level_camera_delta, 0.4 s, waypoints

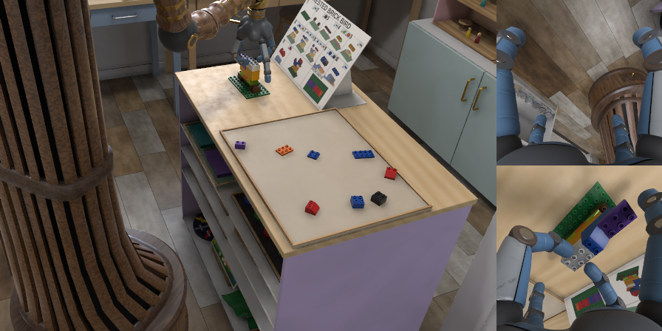R 63 900 1715, -1 100 2, 89 0 45, 30, tips 0 -25 162, 116 0 177, 0 25 162, -116 0 177. L -676 1147 1789, 0 100 0, 86 0 51, 195, tips 0 110 179, 110 0 179, 0 -110 179, -110 0 179. Base. Camera 1787, 3 62 78, 100 -5 0

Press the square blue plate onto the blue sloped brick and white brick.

R500496500500500500511t500494501i524500486m500505501r474500484 L500500500500500500500 B500500500
